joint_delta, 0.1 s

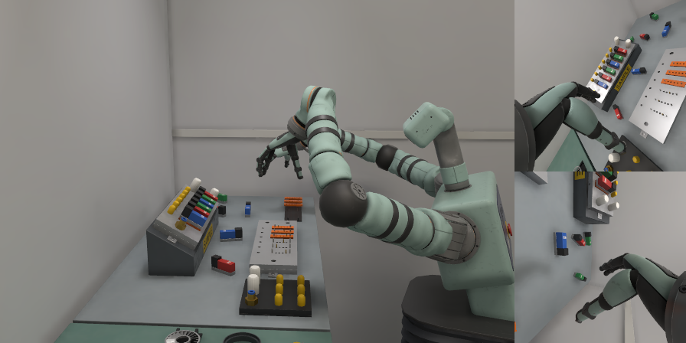R joints 99 66 -53 83 83 -75 6, 732 -263 167, 51 -42 -75, 70 71 8, 80, tips 13 -7 104, 18 86 105, 3 86 105. L joints 118 83 -48 106 138 -129 98, 503 247 267, 0 0 -100, -100 0 0, 81, tips 13 10 103, 18 -89 104, 3 -90 105. Torso joints 121. Base. Camera 53 1368 549, 41 -89 -22, -91 -42 0

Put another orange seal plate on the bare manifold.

R478521539476634404661499t500501500m500500500 L499500500501499501500500
